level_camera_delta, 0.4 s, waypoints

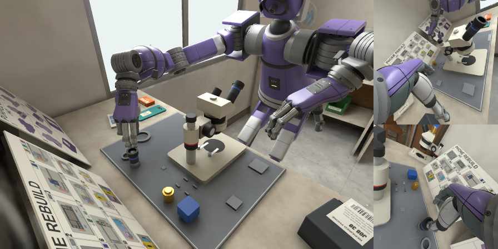R -164 378 505, -1 100 0, 3 0 -100, 51, tips 15 14 124, 24 79 125, 6 80 125, -10 40 66. L 266 299 425, 0 100 0, 100 0 7, 96, tips 15 16 121, 21 -110 122, 4 -110 123, -13 -111 119. Base. Camera 514, -1 55 83, 100 1 0

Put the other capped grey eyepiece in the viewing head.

R479521511500506497501t500500500i500500500m500500500r500500500 L500500500500500500499t500500500m500500500r500500500 B500500500
